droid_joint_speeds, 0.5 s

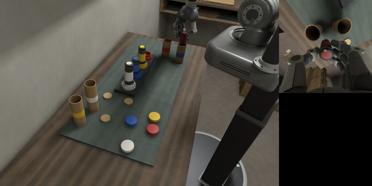R joints 6 31 -23 126 19 31 -45, 441 -191 163, 1 0 -100, 97 -23 1, 37, tips 0 -29 176, 30 24 177, 0 31 179, -30 24 177. Torso joints 913. Base. Camera -108 875 720, 47 -58 -67, -75 -67 5

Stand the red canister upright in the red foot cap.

[-0.44, -0.18, -0.14, -0.12, -0.30, 0.33, 0.42, 0.85, 0.000, 0.000, 0.000, 0.000, 0.000, 0.000, 0.000, 0.000, 0.000, 0.000, 0.000, 0.000, 0.000, 0.000, 0.000, 0.000]
